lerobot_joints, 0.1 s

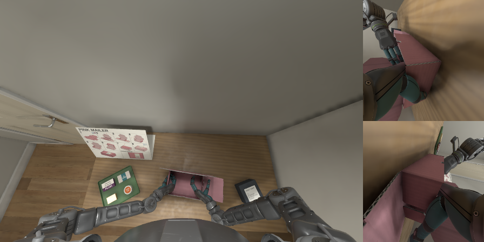R joints 12 35 -121 84 -83 -77 56, 142 -128 51, 90 -13 -42, 15 99 0, 90, tips 15 -9 124, 21 95 125, 4 97 125, -12 97 122. L joints -5 41 -85 93 -75 -32 29, 157 89 21, 74 5 -67, 10 98 18, 5, tips 11 -41 123, 21 -61 123, 4 -60 124, -12 -62 122. Torso joints 711. Base. Head 0 69. Camera 216 0 950, 36 0 -93, 0 -100 0
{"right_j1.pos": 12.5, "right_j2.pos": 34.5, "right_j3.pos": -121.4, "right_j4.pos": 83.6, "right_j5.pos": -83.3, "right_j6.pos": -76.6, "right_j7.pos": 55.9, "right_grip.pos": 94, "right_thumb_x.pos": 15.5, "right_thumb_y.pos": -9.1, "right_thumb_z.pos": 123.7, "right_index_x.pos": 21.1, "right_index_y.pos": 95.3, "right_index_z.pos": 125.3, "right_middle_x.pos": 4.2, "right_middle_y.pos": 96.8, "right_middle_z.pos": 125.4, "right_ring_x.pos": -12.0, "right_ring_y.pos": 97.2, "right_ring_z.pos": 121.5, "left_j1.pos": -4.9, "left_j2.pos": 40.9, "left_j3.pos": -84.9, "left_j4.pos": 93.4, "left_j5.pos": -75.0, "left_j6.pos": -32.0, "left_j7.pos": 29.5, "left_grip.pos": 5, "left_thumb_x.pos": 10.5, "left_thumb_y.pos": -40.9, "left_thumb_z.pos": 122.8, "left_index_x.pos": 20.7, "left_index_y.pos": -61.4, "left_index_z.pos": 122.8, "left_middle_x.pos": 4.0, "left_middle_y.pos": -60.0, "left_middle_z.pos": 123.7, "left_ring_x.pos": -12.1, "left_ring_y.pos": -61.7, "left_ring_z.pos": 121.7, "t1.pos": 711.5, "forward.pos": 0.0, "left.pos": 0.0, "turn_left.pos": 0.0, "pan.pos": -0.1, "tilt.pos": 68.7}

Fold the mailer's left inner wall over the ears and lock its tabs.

{"right_j1.pos": 14.6, "right_j2.pos": 40.6, "right_j3.pos": -122.6, "right_j4.pos": 97.0, "right_j5.pos": -79.9, "right_j6.pos": -76.0, "right_j7.pos": 54.0, "right_grip.pos": 82, "right_thumb_x.pos": 15.6, "right_thumb_y.pos": -7.3, "right_thumb_z.pos": 124.2, "right_index_x.pos": 21.1, "right_index_y.pos": 83.3, "right_index_z.pos": 125.3, "right_middle_x.pos": 4.2, "right_middle_y.pos": 84.8, "right_middle_z.pos": 125.4, "right_ring_x.pos": -13.0, "right_ring_y.pos": 85.2, "right_ring_z.pos": 121.5, "left_j1.pos": -6.1, "left_j2.pos": 40.2, "left_j3.pos": -84.8, "left_j4.pos": 92.4, "left_j5.pos": -76.5, "left_j6.pos": -35.2, "left_j7.pos": 26.4, "left_grip.pos": 0, "left_thumb_x.pos": 20.2, "left_thumb_y.pos": -75.1, "left_thumb_z.pos": 103.5, "left_index_x.pos": 19.7, "left_index_y.pos": -48.4, "left_index_z.pos": 118.8, "left_middle_x.pos": 4.0, "left_middle_y.pos": -51.0, "left_middle_z.pos": 120.7, "left_ring_x.pos": -12.1, "left_ring_y.pos": -62.1, "left_ring_z.pos": 121.7, "t1.pos": 711.2, "forward.pos": 0.0, "left.pos": 0.2, "turn_left.pos": 0.0, "pan.pos": 0.0, "tilt.pos": 68.7}
